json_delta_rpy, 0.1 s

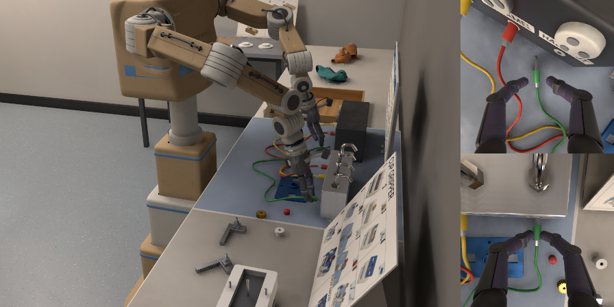R 507 -276 908, 31 2 -95, 1 -100 -1, 8, tips 0 -13 145, 0 11 145. L 473 107 905, 27 17 -95, 54 -84 0, 29, tips 0 23 146, 0 -23 147. Base. Camera 647 -1442 1647, -28 84 -46, 95 30 -2

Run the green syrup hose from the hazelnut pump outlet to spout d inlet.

{"right": {"grip": 0.00, "thumb": {"thumb_x": 0.0, "thumb_y": 1.6, "thumb_z": -1.5}, "index": {"index_x": 0.0, "index_y": -2.0, "index_z": -3.1}}, "left": {"grip": 0.22}}
